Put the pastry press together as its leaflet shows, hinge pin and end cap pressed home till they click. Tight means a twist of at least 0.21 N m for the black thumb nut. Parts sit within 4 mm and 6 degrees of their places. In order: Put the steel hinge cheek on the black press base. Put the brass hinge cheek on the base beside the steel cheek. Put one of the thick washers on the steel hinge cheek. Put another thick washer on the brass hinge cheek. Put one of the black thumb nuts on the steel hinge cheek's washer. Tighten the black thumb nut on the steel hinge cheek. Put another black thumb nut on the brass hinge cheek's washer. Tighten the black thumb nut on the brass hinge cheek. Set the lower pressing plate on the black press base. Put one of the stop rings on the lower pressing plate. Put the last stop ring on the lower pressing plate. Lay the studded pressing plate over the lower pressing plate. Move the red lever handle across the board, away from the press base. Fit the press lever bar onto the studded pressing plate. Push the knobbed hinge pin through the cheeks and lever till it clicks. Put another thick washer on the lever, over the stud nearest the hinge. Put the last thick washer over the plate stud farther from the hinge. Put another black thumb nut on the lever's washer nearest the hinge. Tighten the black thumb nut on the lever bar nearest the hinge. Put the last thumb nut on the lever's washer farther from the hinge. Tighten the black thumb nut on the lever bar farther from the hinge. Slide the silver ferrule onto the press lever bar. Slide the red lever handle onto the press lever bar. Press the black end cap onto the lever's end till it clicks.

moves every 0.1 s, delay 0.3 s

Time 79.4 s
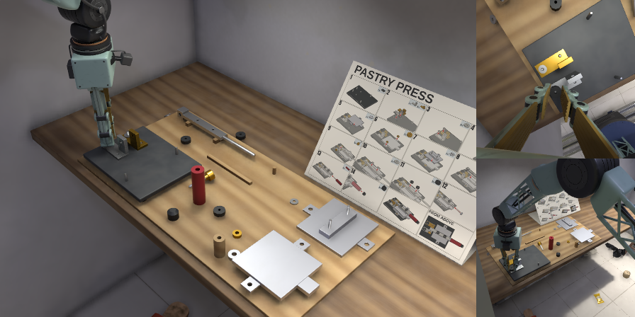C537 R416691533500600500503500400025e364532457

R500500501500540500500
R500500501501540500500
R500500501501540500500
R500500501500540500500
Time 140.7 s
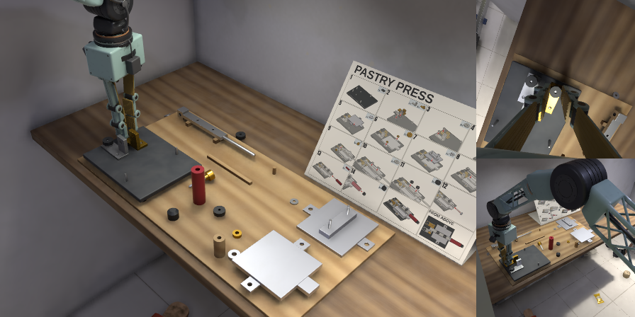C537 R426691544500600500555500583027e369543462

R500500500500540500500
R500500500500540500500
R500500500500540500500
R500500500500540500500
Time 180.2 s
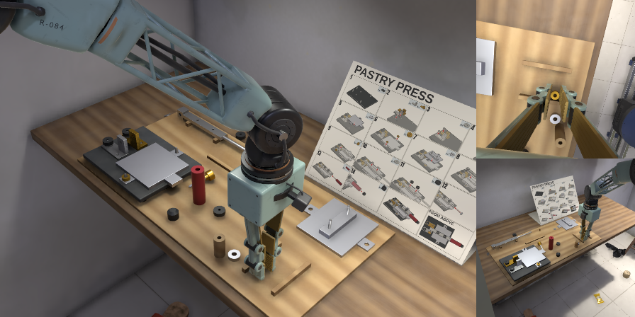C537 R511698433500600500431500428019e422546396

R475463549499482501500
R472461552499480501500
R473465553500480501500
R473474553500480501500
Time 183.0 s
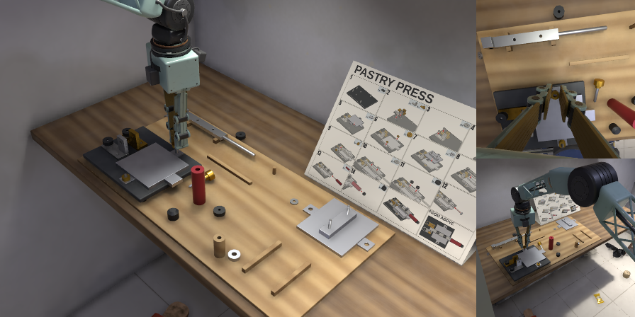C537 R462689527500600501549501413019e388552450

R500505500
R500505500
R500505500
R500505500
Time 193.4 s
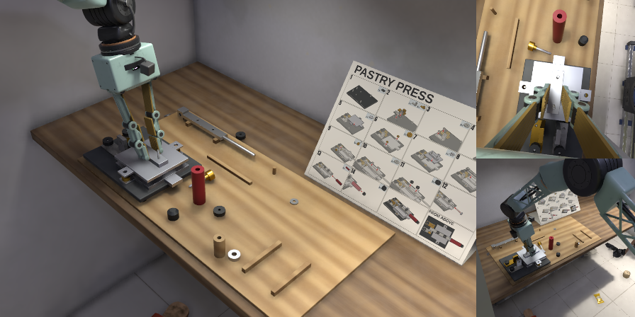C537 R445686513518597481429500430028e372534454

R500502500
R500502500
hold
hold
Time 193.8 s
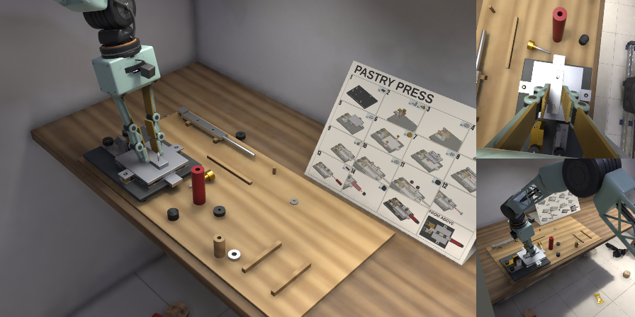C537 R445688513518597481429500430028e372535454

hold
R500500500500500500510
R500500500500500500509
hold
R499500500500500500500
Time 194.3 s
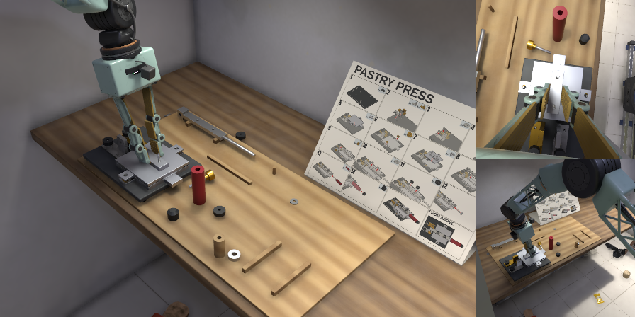C537 R445689513518597481429500430028e372536454

hold
hold
hold
hold
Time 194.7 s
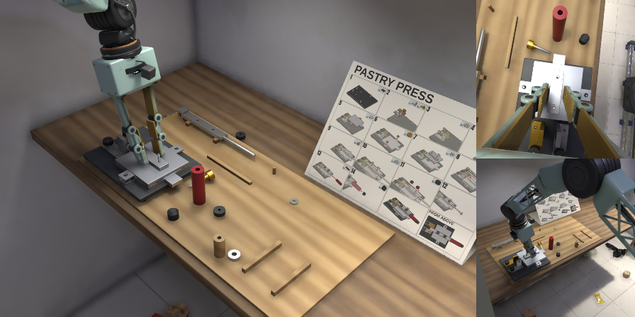C537 R445689514518597481429500430037e372536454

hold
R501491500500500500506
R502482498501500500500
R505475493504501502500
R510474488507503504500
R518474481511505506500
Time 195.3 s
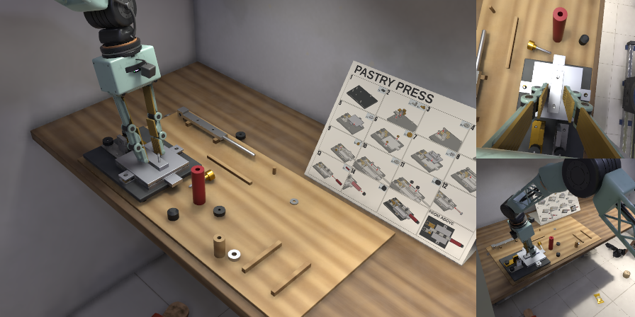C537 R446686514518597481429500430037e372536454

R523476475515505508500
R527484471518506510500
R527493470518507512500
R528499469518506512500
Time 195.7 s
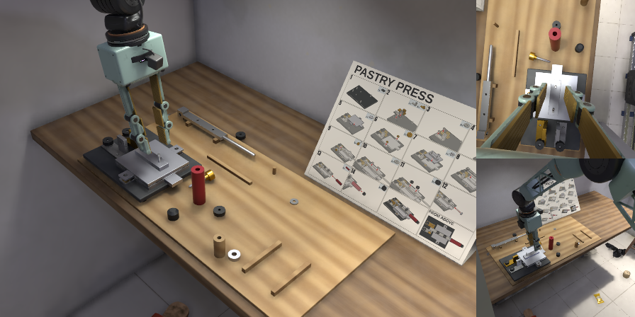C537 R451675507513599493425505434043e375525444

R529500469518506512500
R528500469518507513500
R528500470518506513500
R529500470518506513500
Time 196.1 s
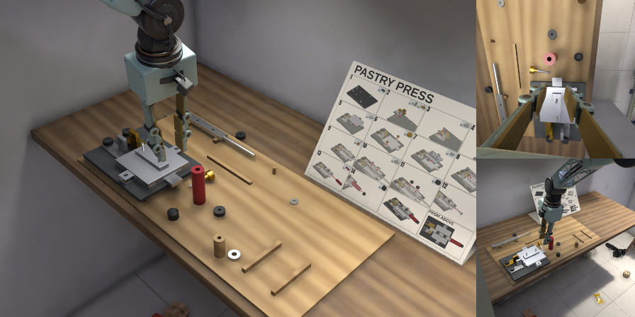C537 R461672496500599514419508441043e387518424

R528500470518506514500
R526501472517505513500
R523500475515504511500
R517500483511503509500
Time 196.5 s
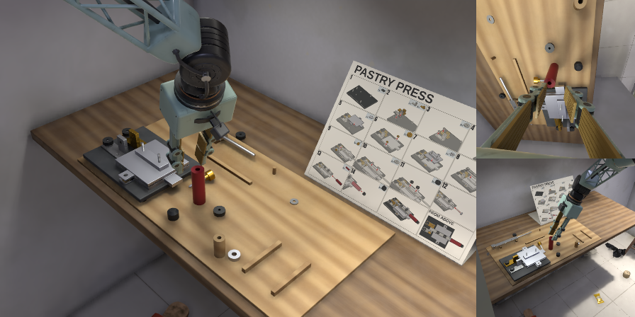C537 R473672483485591538413506451043e403523406

R510501490507502506500
R504501496
hold
hold
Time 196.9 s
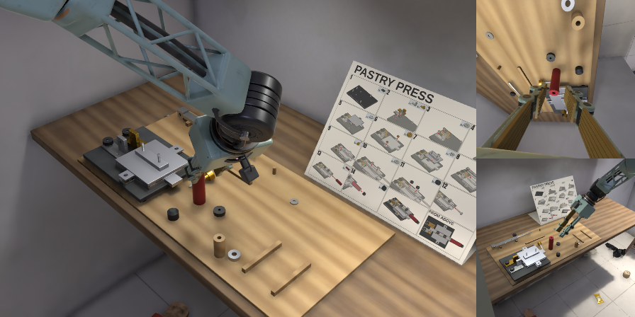C537 R483672472474578556410500457043e416533392

hold
R500502501
R499505503
R497509507
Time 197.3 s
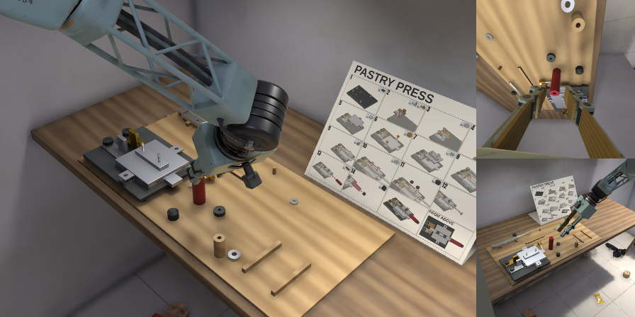C537 R483672472473577558409500458043e418535390

R495512510
R495515512
R494517512
R494517512
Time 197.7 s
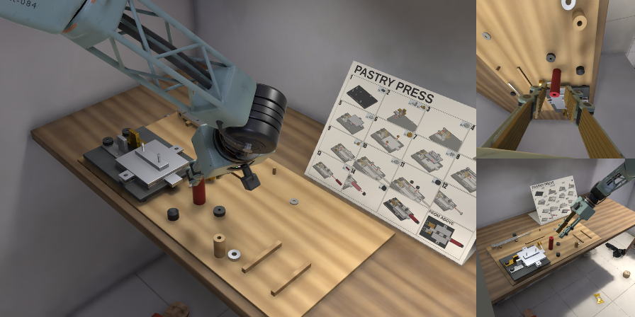C537 R483675474473577558409500458043e419536391

R494516512501501500500
R495515511
R496514510
R497510508500500500500
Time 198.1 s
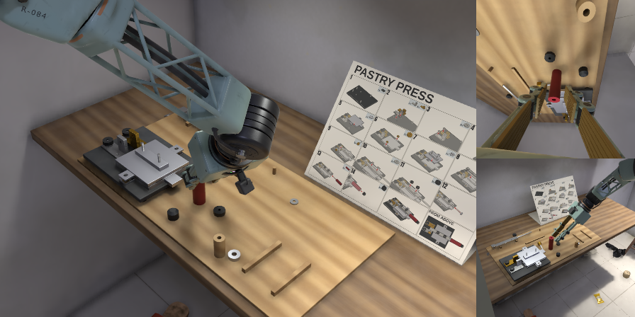C537 R480682479473577558409500458043e419540395

R498506505
R498502502
hold
hold
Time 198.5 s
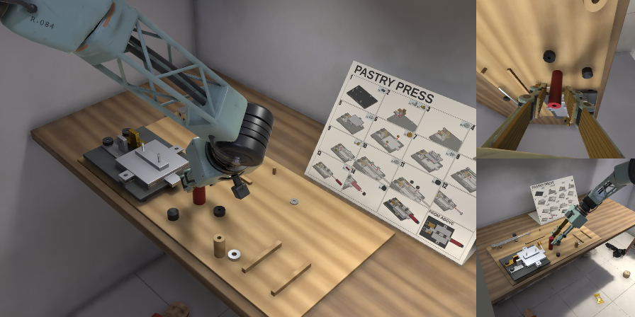C537 R478687483473576558409500458043e420544399

R501500500500500500460
R501500500500500500460
R500500500500500500460
R500500500500500500465
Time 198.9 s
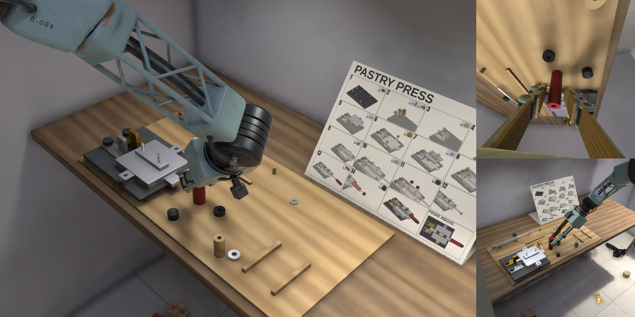C537 R478687483473576559409500458043e420544399

R500500500
hold
hold
hold
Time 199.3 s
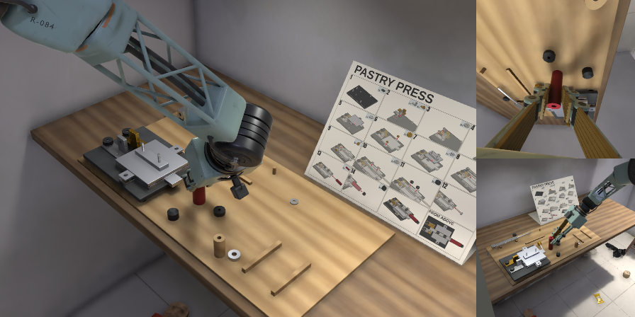C537 R478687483473576559409500458028e420544399

R501493500
R504487501
R512489502
R522496503
R533501505
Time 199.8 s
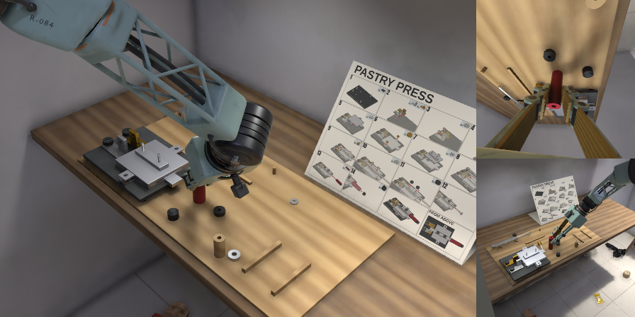C537 R478687483473576559409500458028e420544399

R539500506
R535501506
R527502505
R516504503
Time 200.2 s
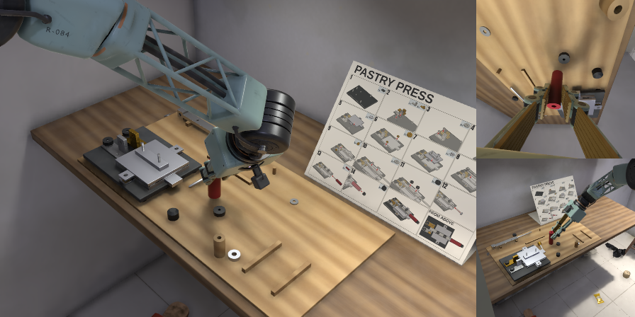C537 R489683485472577557410498457028e423549399

R507507501
hold
hold
R500499500
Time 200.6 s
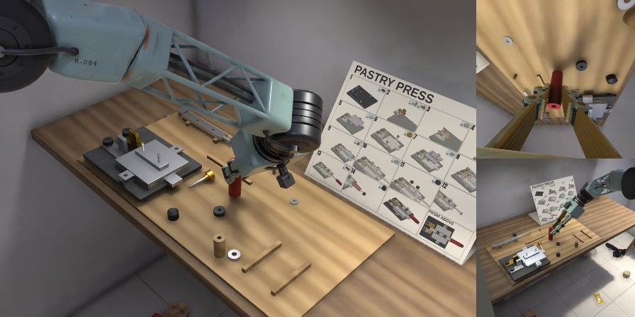C537 R499684486471577557410498457028e427562399

hold
hold
hold
R500502500
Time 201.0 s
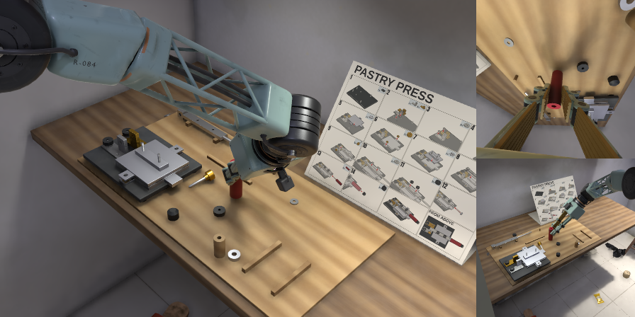C537 R500685486473576559409500458028e428561399

R500504500
R500505500
R500505500
hold
hold
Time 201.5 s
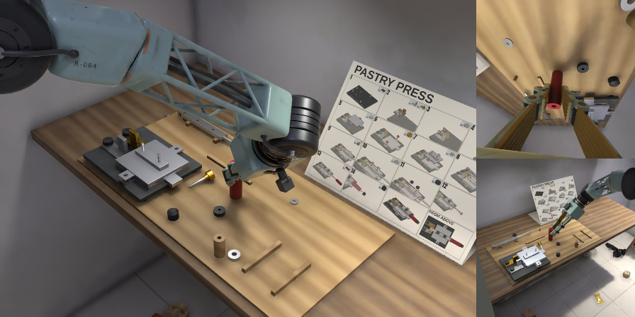C537 R499686486473576558409500458028e428562399

R500501500500500500510
hold
hold
hold
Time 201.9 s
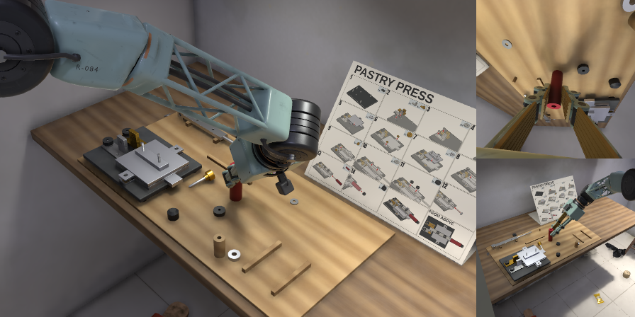C537 R499687486473576559409500458028e428563399

R500499500
hold
hold
hold
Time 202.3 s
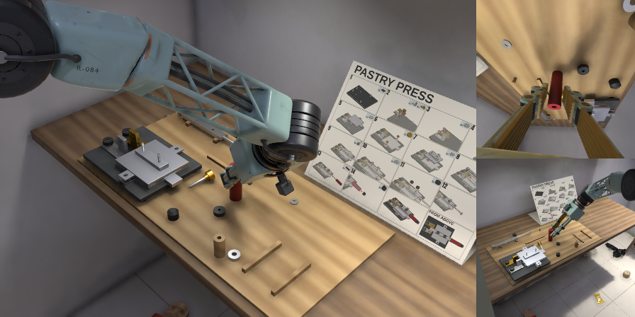C537 R499688486473576559409500458038e428563399

R501496497
R503491493
R505485488
R507480486500500500503
R505476489
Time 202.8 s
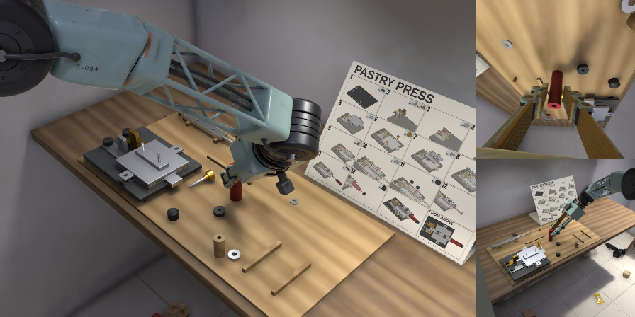C537 R500686486473576559409500458038e428563399

R502474495499500500500
R498478507498499498500
R493484520496498496500
R488492535494497493500
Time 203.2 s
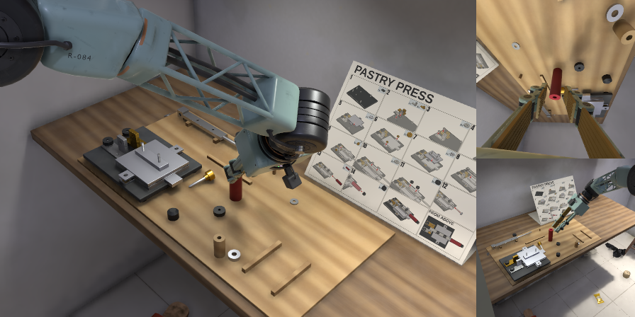C537 R502677481473576559409500459041e428557395

R483497546492496490500
R481501552491496488500
R481501554491496488500
R481500554490495488500
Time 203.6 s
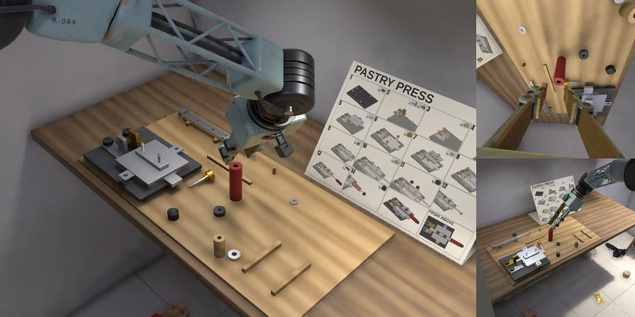C537 R499671488476580555410504456041e422550400

R481500555490495488500
R480500555490496488500
R480500555490496488500
R480501555490495488500
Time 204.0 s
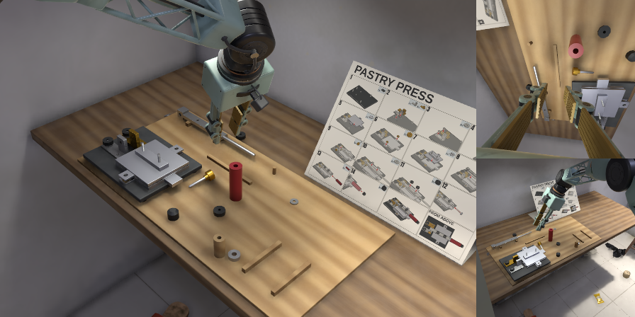C537 R490672514488591540416512448041e411547419

R481502555490495488500
R482507553490495489500
R483515550490495490500
R486524540493496492500
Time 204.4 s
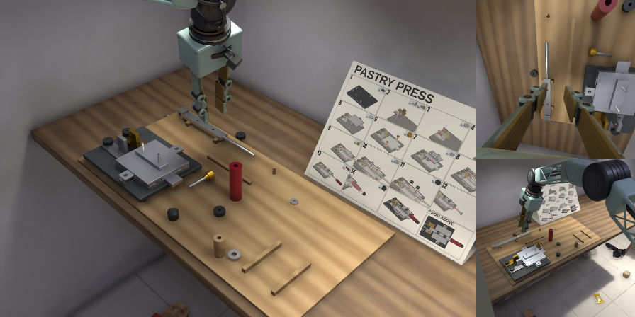C537 R482671537500597526422516439041e399551438

R490530529495498494500
R496532515498499496500
R499530506
R501521500
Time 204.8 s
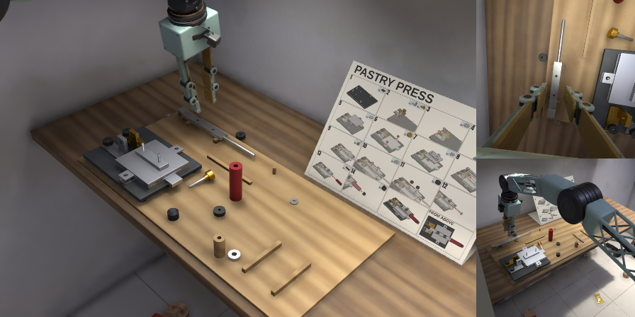C537 R475678556510599513429516432041e390570457

R501513500
R500506500
R500501500
hold
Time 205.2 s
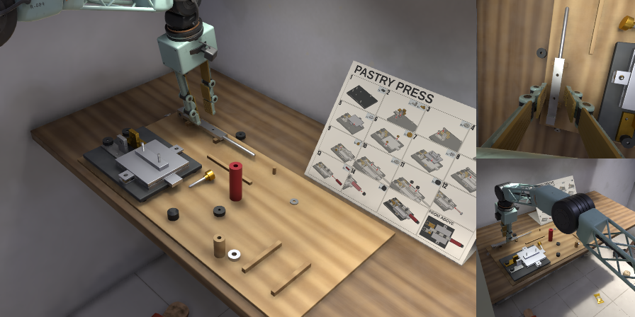C537 R474689559512599512429517431041e389580461

hold
R501503500
R501506500
R501512501
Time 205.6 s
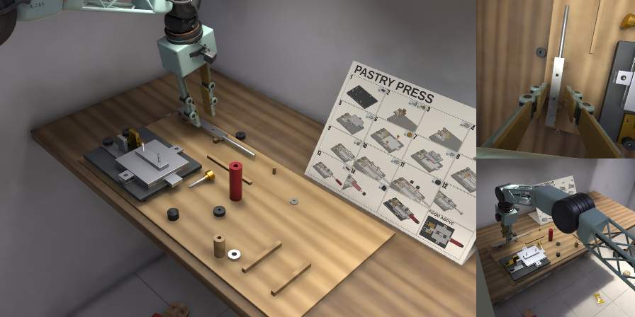C537 R474690559512598512429517431041e389579461

R502514501
R502513501
R502507501
R501502501500500499500
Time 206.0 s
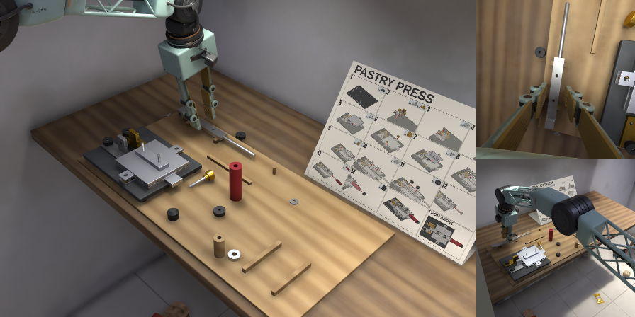C537 R475693559512599512429517431041e389582462

R500502500
hold
R500500500500500500460
hold
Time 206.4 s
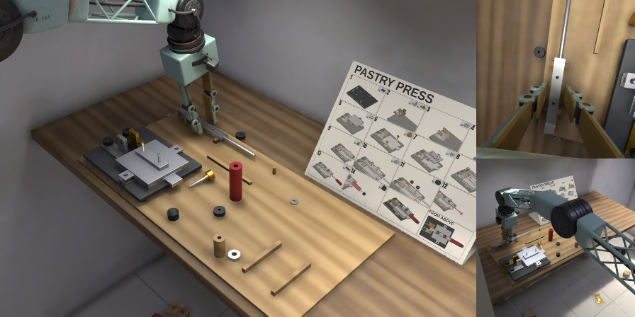C537 R475696559512598512429517431041e390586462

R500500500
hold
hold
hold
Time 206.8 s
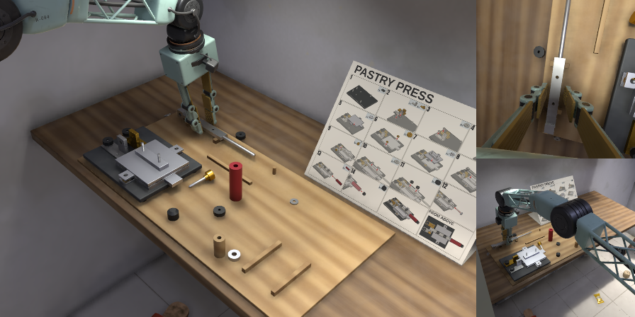C537 R475696559512598512429517431033e389585462

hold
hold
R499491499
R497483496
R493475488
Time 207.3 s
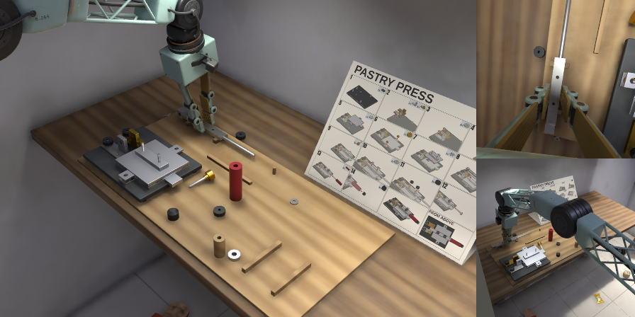C537 R475696559513598512429517431024e389585462

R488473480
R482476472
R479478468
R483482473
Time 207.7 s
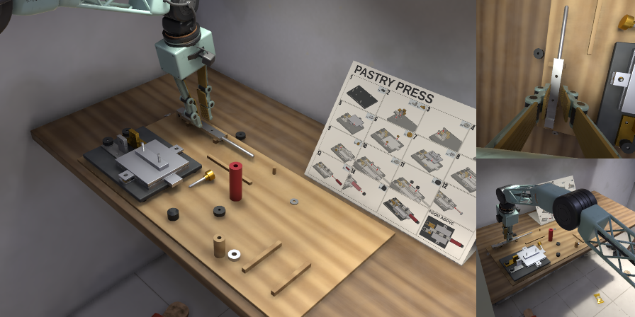C537 R473690556513598513430518431024e388575461

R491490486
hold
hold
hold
